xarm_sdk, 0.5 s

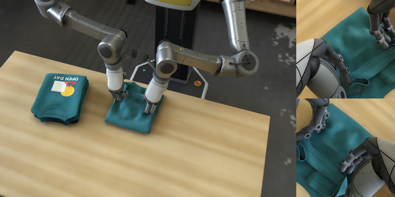R 554 -58 855, -44 9 -89, 89 15 -43, 62, tips 10 -4 134, 25 70 135, 7 77 136, -11 74 132. L 562 65 857, -44 -8 -89, -89 16 42, 61, tips 10 4 133, 21 -39 116, 6 -107 135, -12 -108 131. Base. Camera 1320 298 1908, -57 -19 -80, -31 95 0
right.set_servo_cartesian([553.9, -58.3, 855.2, -154.4, -8.3, 95.7])
right.set_gripper_position(507)
right.move_thumb(9.6, -4.5, 133.9)
right.move_index(25.2, 69.9, 135.1)
right.move_middle(6.7, 77.2, 136.4)
right.move_ring(-11.1, 74.4, 131.8)
left.set_servo_cartesian([561.7, 65.4, 857.1, 154.6, -8.3, -96.3])
left.set_gripper_position(498)
left.move_thumb(9.7, 4.3, 133.4)
left.move_index(21.3, -38.5, 116.2)
left.move_middle(6.4, -106.9, 135.2)
left.move_ring(-11.5, -107.8, 131.1)
base.move(0.0, 0.0, 0.0)

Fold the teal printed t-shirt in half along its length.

right.set_gripper_position(473)
right.move_thumb(9.5, -4.4, 133.9)
right.move_index(25.2, 69.7, 135.1)
right.move_middle(6.6, 70.0, 135.5)
right.move_ring(-11.5, 70.5, 130.8)
left.set_servo_cartesian([561.8, 65.5, 857.1, 154.6, -8.3, -96.3])
left.set_gripper_position(494)
left.move_thumb(9.7, 4.7, 133.1)
left.move_index(21.8, -43.6, 120.2)
left.move_middle(6.4, -99.1, 135.2)
left.move_ring(-11.5, -100.8, 131.6)
base.move(-0.1, 0.0, 0.0)
